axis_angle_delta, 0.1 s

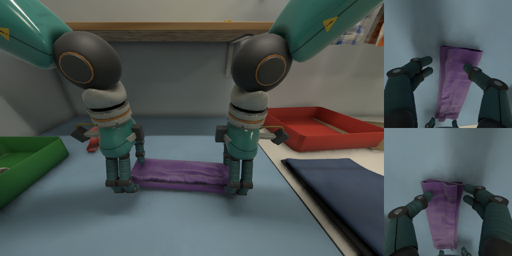R 418 -91 46, 10 0 -99, -99 3 -10, 58, tips 0 -38 145, 12 37 147, -12 37 146. L 420 136 49, 11 0 -99, 99 0 11, 58, tips 0 38 145, 12 -37 147, -12 -37 147. Base. Head 0 29. Camera 199 0 289, 88 0 -48, 0 -100 0

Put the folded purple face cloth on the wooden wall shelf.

right position: 0.0 -0.1 0.1; rotation: 0.00 0.00 1.00 1.5; gripper: 5.2; thumb: 0.0 0.4 0.0; index: 0.0 -0.4 0.0; middle: 0.0 -0.4 0.0
left position: 0.0 0.1 0.0; rotation: 0.00 0.00 -1.00 2.0; gripper: 5.2; thumb: 0.0 -0.4 0.0; index: 0.0 0.4 0.0; middle: 0.0 0.4 0.0
base: 0.0 0.0 0.0
head: 0.1 0.1
